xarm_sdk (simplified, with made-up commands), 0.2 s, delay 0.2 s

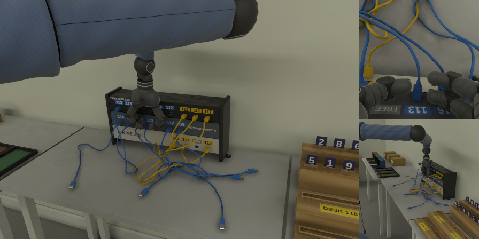R 804 -208 127, 8 10 -99, 1 100 10, 22, tips 0 -23 159, 15 21 160, -15 23 161. Base. Camera -197 -680 624, 87 29 -39, 30 -95 -4
arm.set_servo_cartesian([803.9, -207.9, 126.8, 174.4, 4.7, 179.0])
arm.set_gripper_position(123)
arm.move_thumb(0.0, -22.5, 158.6)
arm.move_index(15.2, 21.2, 160.2)
arm.move_middle(-15.2, 22.7, 160.7)
base.move(0.0, 0.0, 0.0)

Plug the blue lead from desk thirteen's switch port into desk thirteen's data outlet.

arm.set_servo_cartesian([734.6, -249.5, 163.2, 174.9, 4.9, 174.9])
arm.set_gripper_position(152)
arm.move_thumb(0.0, -25.6, 158.5)
arm.move_index(15.2, 24.4, 160.2)
arm.move_middle(-15.2, 23.7, 160.7)
